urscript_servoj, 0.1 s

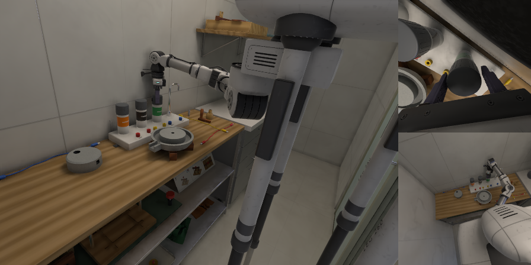R joints 53 87 -79 66 83 -99 -34, 840 -224 972, 0 0 -100, 73 -68 0, 69. Torso joints 673. Base. Camera 29 607 1325, 47 -77 -43, -82 -56 10
servoj([0.9251, 1.5257, -1.3787, 1.1546, 1.4518, -1.7252, -0.6020])
rq_move(96)
set_torso([0.673])
set_base([0.000, 0.000, 0.0000])

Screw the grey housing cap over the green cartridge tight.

servoj([0.9227, 1.5225, -1.3726, 1.1508, 1.4470, -1.7312, -1.1106])
